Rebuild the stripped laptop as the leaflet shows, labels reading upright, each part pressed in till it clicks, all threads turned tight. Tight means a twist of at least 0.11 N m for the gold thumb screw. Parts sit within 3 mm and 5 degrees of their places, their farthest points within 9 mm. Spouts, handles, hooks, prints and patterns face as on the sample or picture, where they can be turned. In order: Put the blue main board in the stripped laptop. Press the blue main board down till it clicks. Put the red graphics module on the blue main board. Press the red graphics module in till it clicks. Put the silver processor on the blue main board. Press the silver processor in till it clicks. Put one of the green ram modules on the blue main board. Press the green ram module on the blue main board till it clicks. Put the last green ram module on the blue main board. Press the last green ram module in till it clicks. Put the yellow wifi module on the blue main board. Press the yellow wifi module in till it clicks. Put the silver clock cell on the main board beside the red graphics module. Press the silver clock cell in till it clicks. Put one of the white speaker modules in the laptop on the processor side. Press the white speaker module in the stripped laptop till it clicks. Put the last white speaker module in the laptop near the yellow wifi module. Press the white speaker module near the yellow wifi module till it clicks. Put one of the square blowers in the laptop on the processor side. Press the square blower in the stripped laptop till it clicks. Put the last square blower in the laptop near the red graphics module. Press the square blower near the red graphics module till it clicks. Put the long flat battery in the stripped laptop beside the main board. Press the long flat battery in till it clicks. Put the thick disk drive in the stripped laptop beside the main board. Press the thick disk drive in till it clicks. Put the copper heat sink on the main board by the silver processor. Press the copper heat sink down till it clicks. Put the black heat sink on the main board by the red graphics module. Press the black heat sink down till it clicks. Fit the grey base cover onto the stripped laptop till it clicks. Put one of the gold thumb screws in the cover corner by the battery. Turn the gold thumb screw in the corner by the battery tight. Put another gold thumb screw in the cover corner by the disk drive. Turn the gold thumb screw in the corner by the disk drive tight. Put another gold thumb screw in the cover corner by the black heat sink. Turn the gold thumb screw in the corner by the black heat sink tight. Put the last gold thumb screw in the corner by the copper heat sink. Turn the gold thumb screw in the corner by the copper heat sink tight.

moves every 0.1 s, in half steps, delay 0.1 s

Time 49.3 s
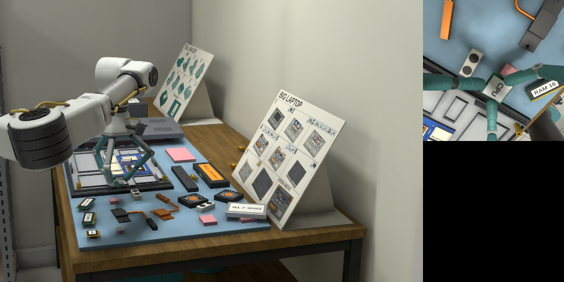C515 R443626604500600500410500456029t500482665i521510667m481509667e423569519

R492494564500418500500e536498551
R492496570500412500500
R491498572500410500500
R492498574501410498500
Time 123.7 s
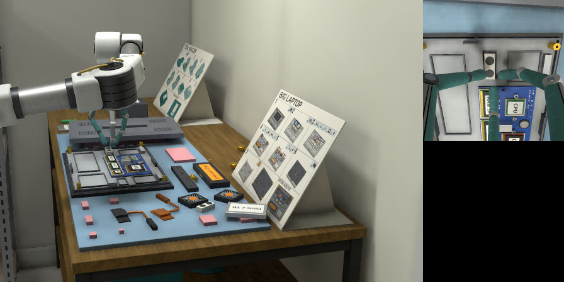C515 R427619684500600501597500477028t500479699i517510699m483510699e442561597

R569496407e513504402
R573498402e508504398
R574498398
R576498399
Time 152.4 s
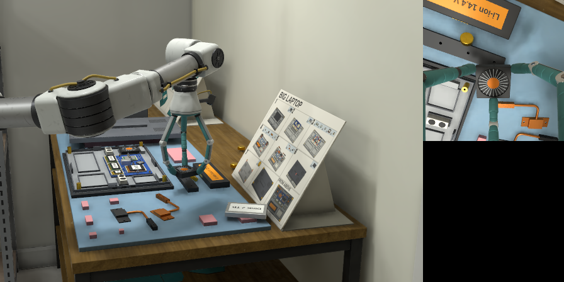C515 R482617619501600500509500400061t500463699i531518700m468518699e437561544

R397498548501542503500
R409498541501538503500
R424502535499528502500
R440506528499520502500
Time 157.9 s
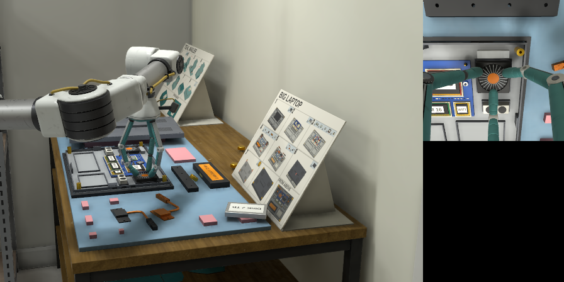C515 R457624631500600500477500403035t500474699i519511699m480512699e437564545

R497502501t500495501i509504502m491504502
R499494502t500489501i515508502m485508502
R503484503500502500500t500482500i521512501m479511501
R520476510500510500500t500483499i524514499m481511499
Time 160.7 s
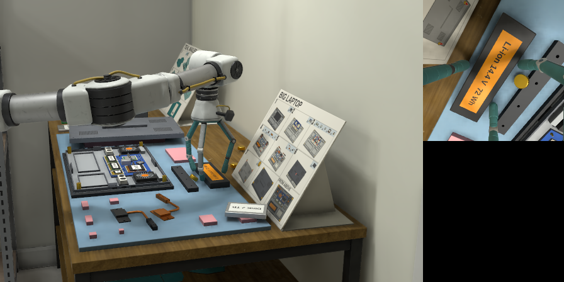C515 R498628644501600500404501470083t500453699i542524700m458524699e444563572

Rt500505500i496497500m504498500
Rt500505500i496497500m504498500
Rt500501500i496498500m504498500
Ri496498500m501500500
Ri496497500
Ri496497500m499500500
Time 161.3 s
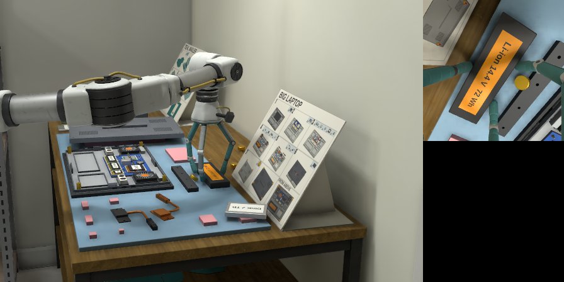C515 R498629644501600500404501470075t500456699i537522700m462522700e444564572

Ri496497500
Ri496497500
Rt500501500i495497500
hold
Rt500501500
Ri495496499
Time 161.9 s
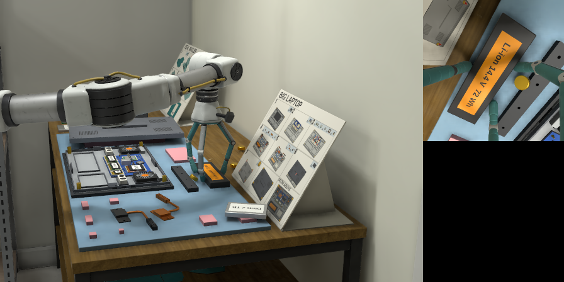C515 R498629644501600500404501470074t500456700i535521700m462522700e444564572

Rt500501500
hold
Rt500501500
hold
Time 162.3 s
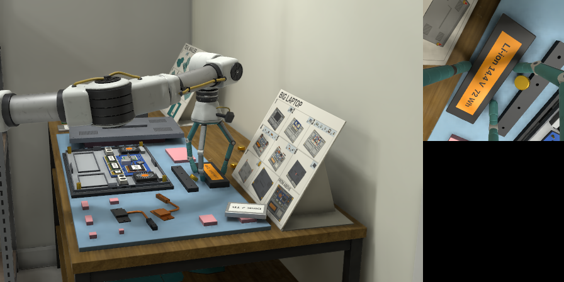C515 R498629644501600500404501470074t500455700i534521700m462522700e444564572

Rt500501500
Ri499498500m501499500
Rt500506499i494495499m507496499
Rt500510498i488492497m512493498
Rt500513498i485490496m514492497
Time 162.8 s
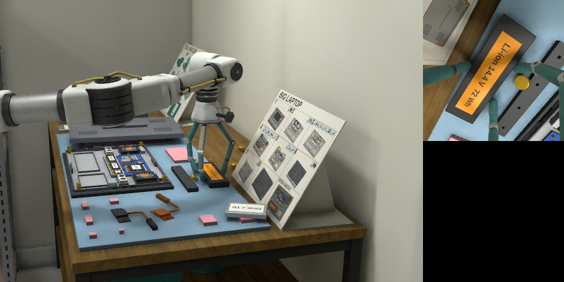C515 R498629644501600500404501470070t500455699i534521700m466520699e444564572

Ri486490497
Rt500513498i486488497m510494498
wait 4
Ri487487497m508493499
hold
R497492501
R497484501
R496470500
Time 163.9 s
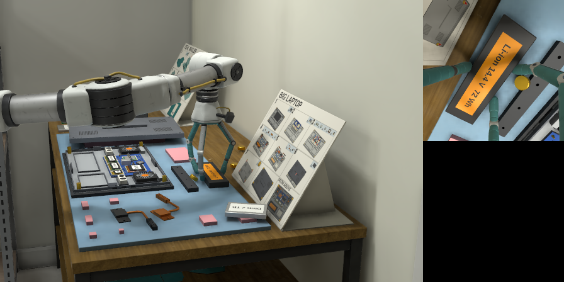C515 R498629644501600500404501471065t500457699i531521699m469518699e444564572

R493456502
R486450503500496500500
R478450506500490500500t500513499i488486497m508492498
R466458510500474500500
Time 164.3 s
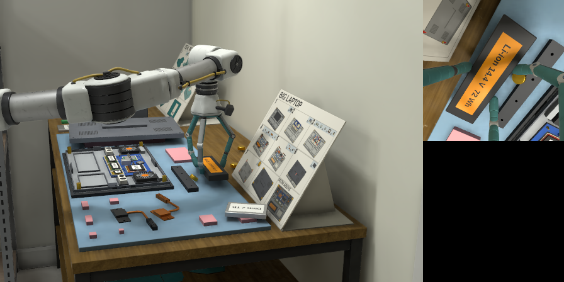C515 R497623644501600500405501470065t500457699i531521699m469518699e444561573

R456466513500458500500
R445476515500442500500
R438484516500432500500
R431492518500428500500
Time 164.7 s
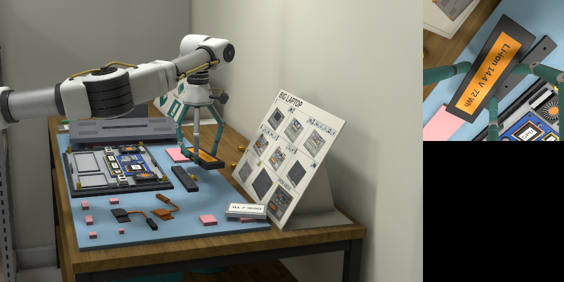C515 R489617647501600500417501444065t500456699i531520699m469517699e443559570

R425496520500426500500
R424496519500424500500
R424496519500424500500
R425496522499426502500i489486497m507493498
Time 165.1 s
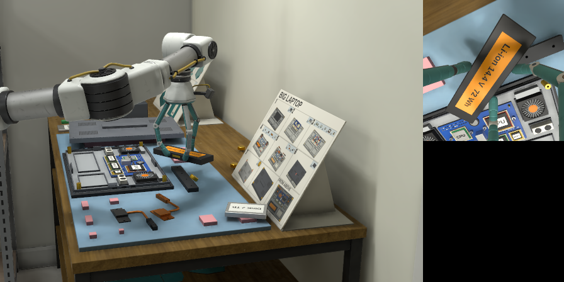C515 R478616650501600500446501416065t500456699i531520699m469517699e443559568

R425496522499426502500e500500500
R423496521499424502500
R423496521500424500500
R423496521502426501500
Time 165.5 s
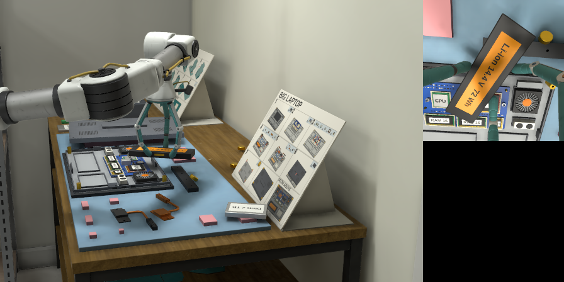C515 R464616653500600500491500400065t500455699i532519699m470517699e443559568

R425496522502426501500
R425496520499426502500
R424496519499424502500
R423496521500424500500
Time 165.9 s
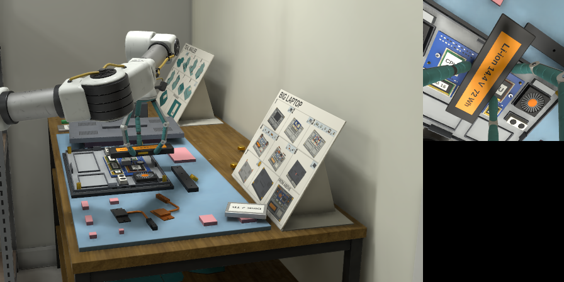C515 R451616657500600501538501407065t500455699i532519699m470517699e443560570

R423496521500426500500
R423498521500426500500
R425498520499426502500e501502524
R425496520499424502500
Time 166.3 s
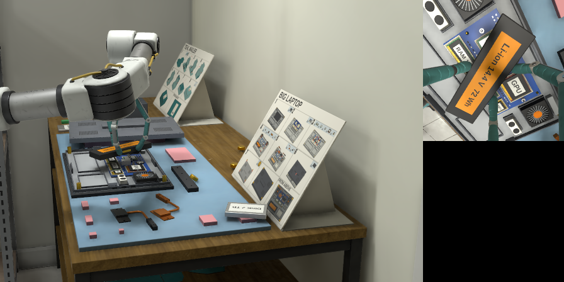C515 R437616661500600500576500435065t500455699i532519699m470517699e444560574

R428496519500424500500
R430496520502426501500m505493498
R437498518499426502500
R442498516499428502500
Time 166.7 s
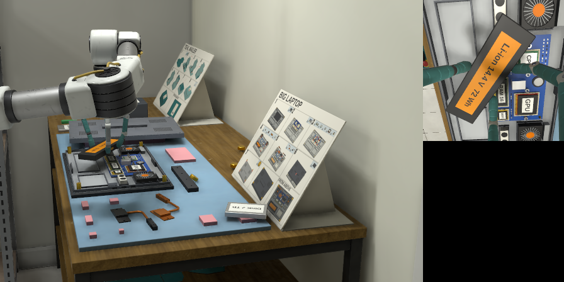C515 R425616665500600500597500477065t500455699i532519699m469517699e444560580

R449500514499432502500
R457504511500446500500
R464506510500460500500
R476510508500478500500
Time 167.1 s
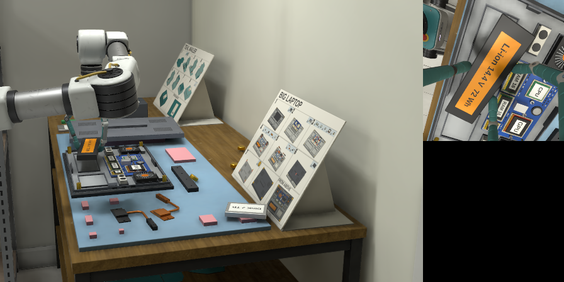C515 R415617667499600500598501519065t500455699i532519699m469517698e444562585

R483512504
R493510502i490486498
R496504500500500500500
hold
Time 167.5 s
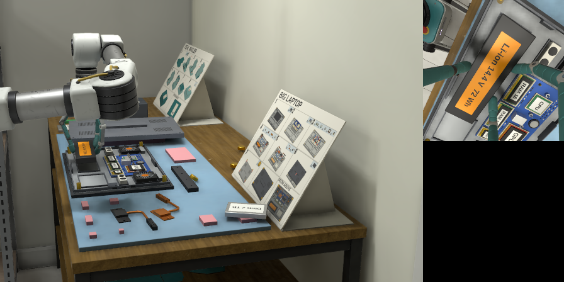C515 R412620668499600500596501529066t500455699i532519700m469517698e444564587

hold
hold
R499504504500498500500
R500512506500494500500
R501520509500494500500
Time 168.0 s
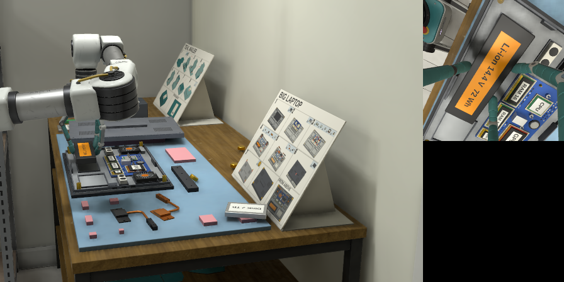C515 R412620668499600500596501530066t500455699i532519700m469517698e444564587

R502520507500494500500i489487497m504493499
R498518506
R497512503
R497508501
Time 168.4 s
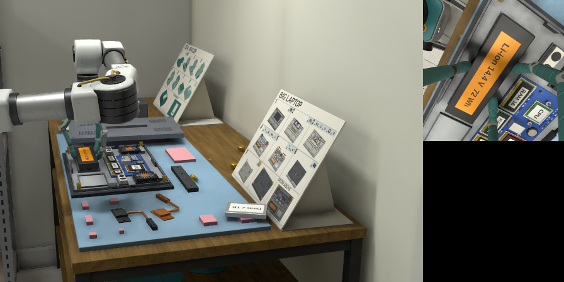C515 R413624669499600500594501533066t500455699i532519700m469517699e444566588

R497504501t500511499i492490498m503495499
Rt500504500i497497500m501498500
R497498501t500499500i501500500m499500500
Rt500499500i501500500m499501500
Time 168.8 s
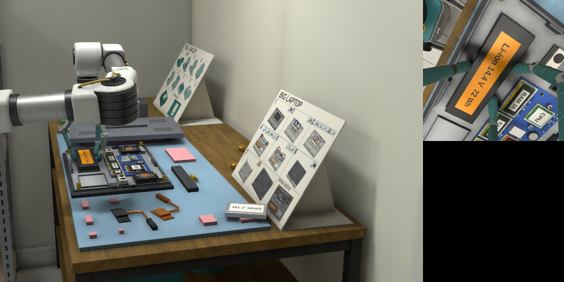C515 R413626669499600500594501533067t500454700i532520700m468517699e444567588

Rt500498500i502500500m498501500
Rt500498500i502501500m498501500
Rt500495500i507503500m493503500
Rt500493500i513506499m489506500
Rt500496500i509504500
Rt500501500i504502500m495504501
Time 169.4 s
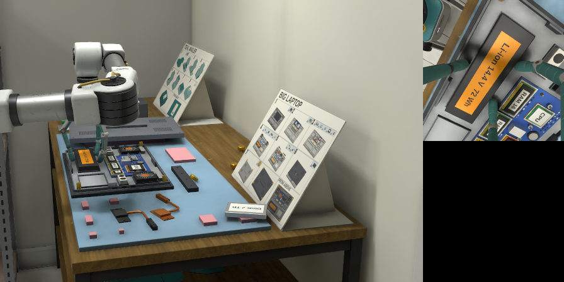C515 R413625669499600500594501533083t500448700i540523700m461521699e444567588

R497496501t500503500
R497480501
R497464501t500502500i498499500m503499500e500480496
R492466499t500507500i493496500m508496500e498476493
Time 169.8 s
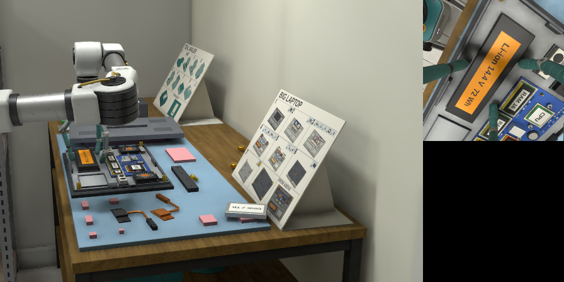C515 R413625669499600500594501533089t500449700i544526700m456525700e444567588

R485480494t500512500i490494500m510494500e500488496
R481494493t500512500i490494500m510494500
R481498493t500512500i489494500m511494500
R487498495t500512500i489494500m511494500
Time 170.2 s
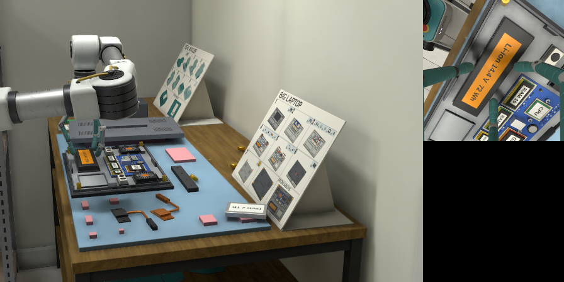C515 R411621668499600500594501533067t500461700i535520700m466520700e444564588

Rt500512500i489494500m511494500
Rt500504499i495497499m504497499
R497498501t500512496i485491495m515491495
Rt500503500i497498500m502499500
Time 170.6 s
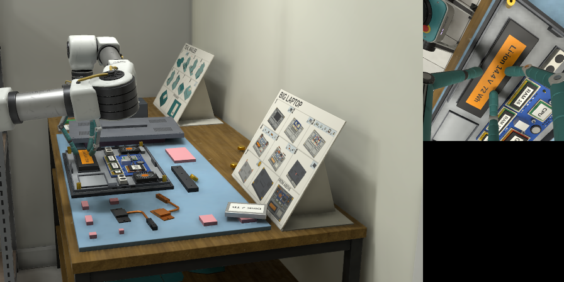C515 R410621668499600500594501533039t500474699i522513700m478513700e444564588

R497498501t500508498i490494497m510494497
R497500501t500496502i505503502m495503502
Rt500498501
R497502501
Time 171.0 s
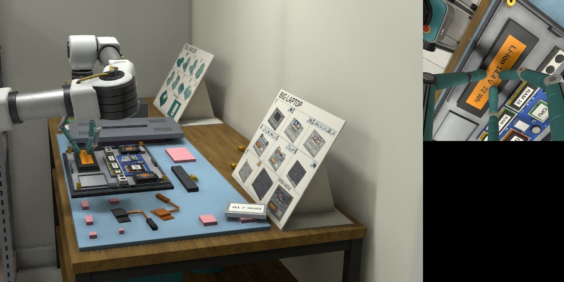C515 R409621668499600500594501533021t500481698i514508697m487508697e444564588

R497502501m498501501
R497504501
R497508501
R497514501
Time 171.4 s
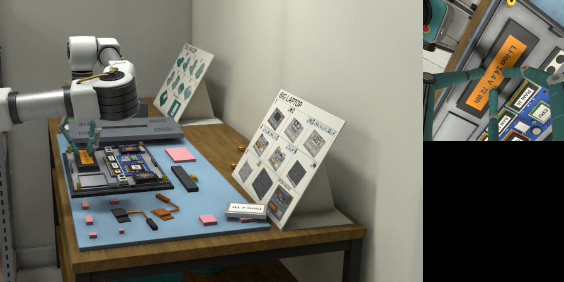C515 R409621668499600500594501533032t500478699i520511699m481511699e444564588

R497520501
R497526501
R497534501i499500500m501500500
R499534502t500506498i492495498m509495498
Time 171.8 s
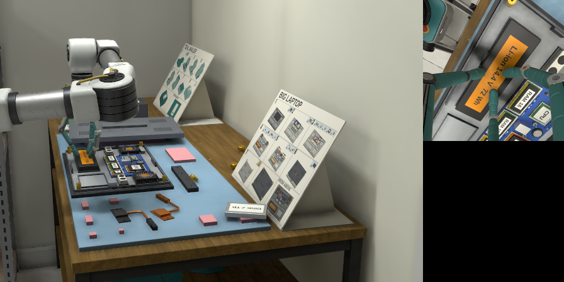C515 R409623668500600500594500533032t500478699i520512699m481511698e444565587

R499532502t500510498i487492497m513492497
R499518502t500506499i491494498m510494498
R501502503t500500502i501500502m499500502
R505498504t500494503i511505504m489506504
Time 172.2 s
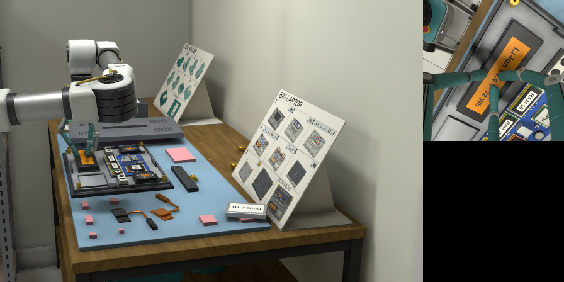C515 R408624667499600500594501533016t500482696i510507696m490506696e444566588

Rt500494502i511506503m489506503
Rt500494501i510506502m490505502
R497502501t500495501i509506502m491505502
Ri508505502
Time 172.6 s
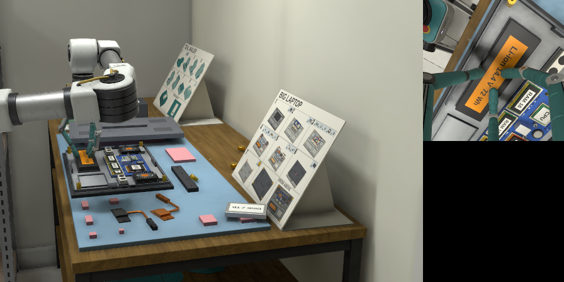C515 R409623668499600500594501533031t500476699i518510698m482510698e444565588

R498500499t500494501i510506502m490506502
R500492500t500490501i515509502m485509502
R503480497t500488500i520512501m479512501
R519470484500506500500t500486499i520512499m479512499
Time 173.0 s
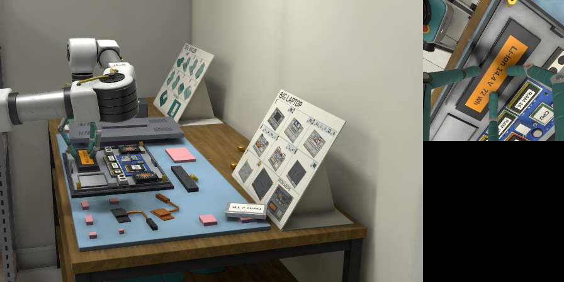C515 R409623668499600500594501533051t500469700i528516700m472516700e444565588

R538466468501512498500t500485499i511506499m489507499
R564476448500522500500t500488500m496502500
R585486432500530500500i499499500
R596494424500538500500m501499500e493506396
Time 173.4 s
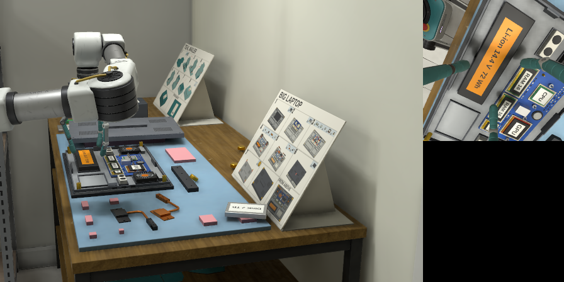C515 R416618663500600500596500527092t500450699i546527700m454527699e444563580

R601498419498540499500e489504392
R601498419498542499500
R601500419498542499500
R601500419498542499500
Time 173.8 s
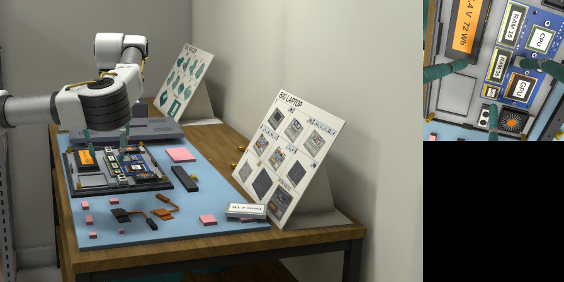C515 R434617648499600501600501502091t500448700i545526700m455526700e442564561

R601498419499542497500
R601498419499540497500
R601498419501540498500
R602498420500540500500
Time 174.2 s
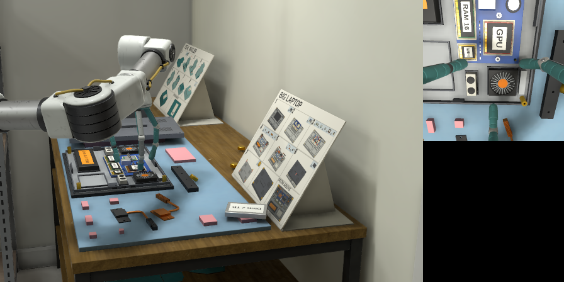C515 R453617633499600500597501476091t500448700i545526700m455526700e439565547

R602498420498542499500
R601498419498542499500e485498466
R601498419499542497500e486496471
R601496419499542497500e489496479
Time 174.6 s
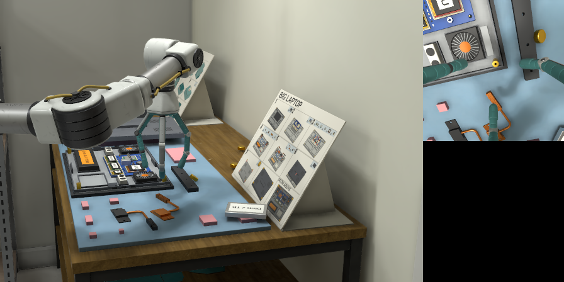C515 R472617618499600500588501452091t500448700i545526700m455526700e435566539

R601496419499540497500
R601498419499540497500
R601498419499540497500
R601496419499542497500
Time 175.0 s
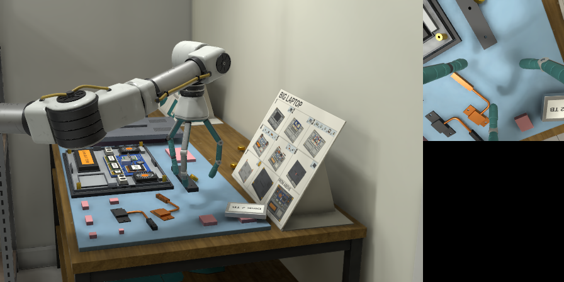C515 R491617602499600501572501431091t500448700i545526700m455526700e434565536

R600498421498542499500
R596498424499540497500
R588498429499538497500
R573496441499530497500
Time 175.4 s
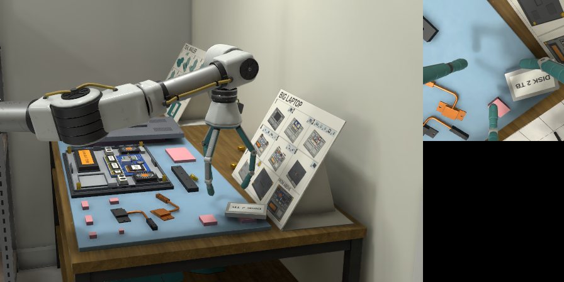C515 R509618587499600501552501414091t500448700i545526700m455526700e436564540

R560496452499522497500
R543496467499512497500
R528496479
R513496490
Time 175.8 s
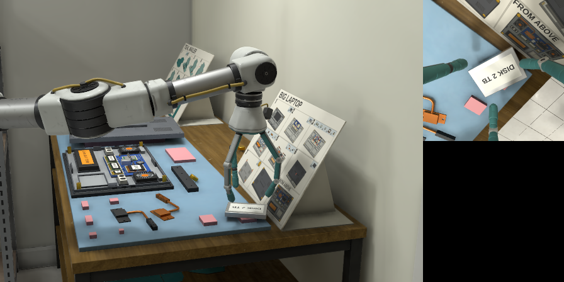C515 R521617577499600501538501407091t500448700i545526700m455526700e438562547

hold
hold
R496498500
hold
hold
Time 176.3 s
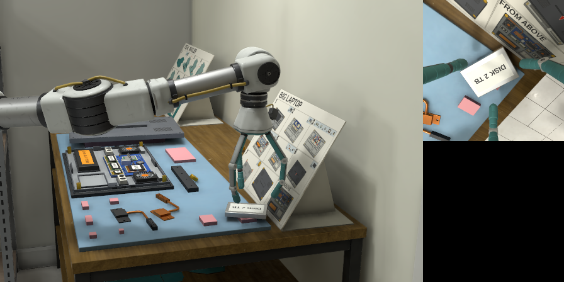C515 R524617576500600501537501407091t500448700i545526700m455526700e439562549

hold
hold
R495496502
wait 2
R496506500
R496516500
R495528502
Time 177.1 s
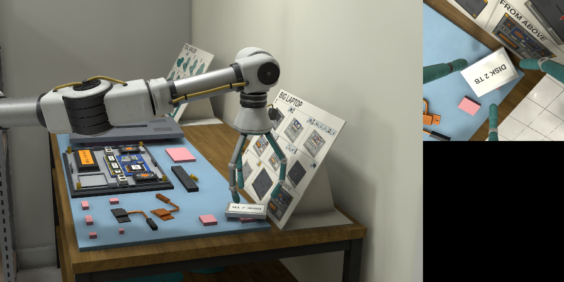C515 R523618576500600500538500407091t500448700i545526700m455526700e439562549

R495530502498502499500
R495530502
R496526500t500503500i498499500m503499500
R496520500t500505500i496498500m504498500
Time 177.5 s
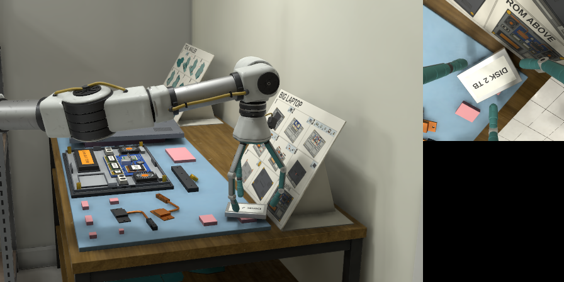C515 R523623576500600500537500407091t500448700i545526700m455526700e439565547

R497512501i496497500m504498500
Rt500505500i496497500m504497500
R497500503500498500500t500505500i496497500m504497500
Rt500505500i496498500m504497500
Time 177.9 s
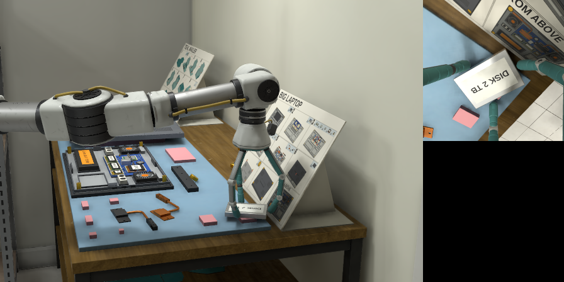C515 R523627576500600500537500407081t500453700i541523700m459523700e439566547

R495498502500500500500t500505500i495498500m504498500
Rt500503500i497498500
Rt500506499i491495499m509495499
Rt500507498i491494498m510494498
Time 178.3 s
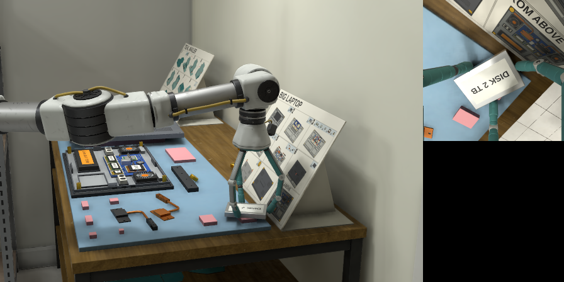C515 R523627576500600500537500407076t500457700i538522700m461523700e439566547

hold
Rt500506499i492495499
R497494501
R497488501
R496480500
R492466503
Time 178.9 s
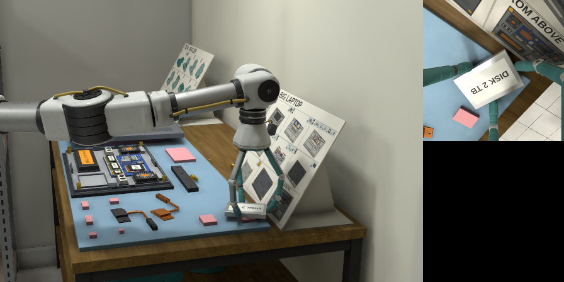C515 R523626576500600500537500407074t500457699i538521699m462522699e439566547

R484456507
R467454517500494500500
R447458526500488500500
R425472537500472500500i491496499m508494499
